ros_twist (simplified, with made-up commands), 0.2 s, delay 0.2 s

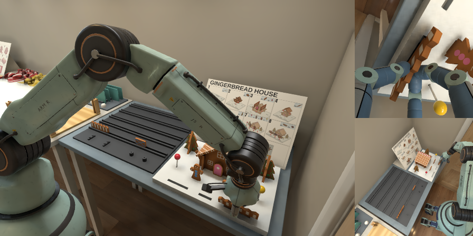R 170 -572 61, 29 -3 -96, 95 -12 29, 3, tips 0 -13 146, 5 5 143, -6 5 143. Base. Camera -267 -554 573, 81 33 -49, 39 -92 1

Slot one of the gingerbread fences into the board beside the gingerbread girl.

twist: {linear: {x: 0.017, y: -0.001, z: -0.016}, angular: {x: 0.09, y: 0.43, z: 0.00}}
gripper: {position: 0.000}
thumb: {thumb_x: 0.000, thumb_y: 0.000, thumb_z: 0.000}
index: {index_x: 0.000, index_y: 0.000, index_z: 0.000}
middle: {middle_x: 0.000, middle_y: 0.000, middle_z: 0.000}
cmd_vel: {linear: {x: 0.000, y: 0.000}, angular: {z: 0.00}}
